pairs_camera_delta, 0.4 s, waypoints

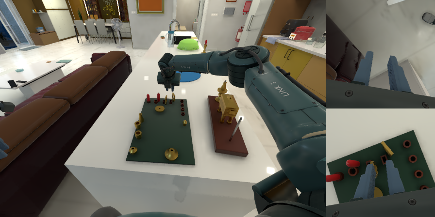R 39 -111 731, 11 39 92, 98 13 -17, 20. L -522 138 416, -1 79 61, 59 50 -63, 27. Base. Head -22 38. Camera 486, 0 -79 -62

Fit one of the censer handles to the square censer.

R: position x=-21 y=+19 z=+26 rotation rx=+2.5 ry=+0.3 rz=-0.4 | L: position x=+0 y=+0 z=+0 rotation rx=+0.1 ry=+0.0 rz=+0.0 | base forward=+0 left=+0 turn_left=+0.0
